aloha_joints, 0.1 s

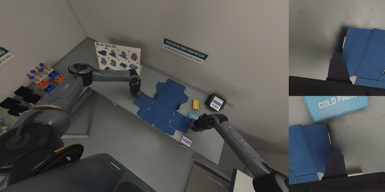R joints 62 38 -96 79 -63 -18 -52, 468 -252 848, 0 -2 -100, 1 -100 2, 0. L joints 62 41 -96 80 -63 -17 -53, 464 274 849, 0 2 -100, 1 -100 -2, 0. Torso joints 559. Base. Camera 209 30 1667, 33 20 -92, 53 -85 0
[1.078, 0.710, -1.668, 1.403, -1.100, -0.304, -0.920, 0.00, 1.085, 0.659, -1.674, 1.382, -1.108, -0.306, -0.902, 0.00, 0.559, 0.000, 0.000, 0.000]

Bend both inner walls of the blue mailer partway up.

[1.091, 0.691, -1.642, 1.452, -1.130, -0.305, -0.862, 0.00, 1.099, 0.640, -1.649, 1.437, -1.140, -0.313, -0.838, 0.00, 0.558, 0.000, 0.000, 0.000]
